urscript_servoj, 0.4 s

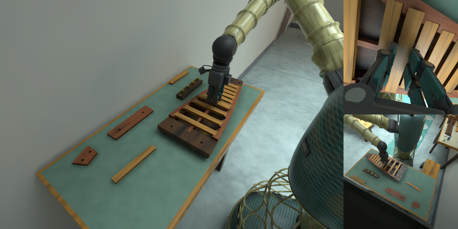R joints 141 54 42 137 -73 -69 87, 505 -231 83, 1 0 -100, -35 -94 0, 23. Torso joints 474. Base. Camera 492 467 587, 22 -71 -67, -96 -29 0
servoj([2.4656, 0.9511, 0.7304, 2.3855, -1.2765, -1.2056, 1.5233])
rq_move(202)
set_torso([0.474])
set_base([0.000, 0.000, 0.0000])

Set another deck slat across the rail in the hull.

servoj([2.4574, 0.9491, 0.7219, 2.3889, -1.2909, -1.1941, 1.5290])
rq_move(252)
set_base([0.000, 0.000, 0.0003])
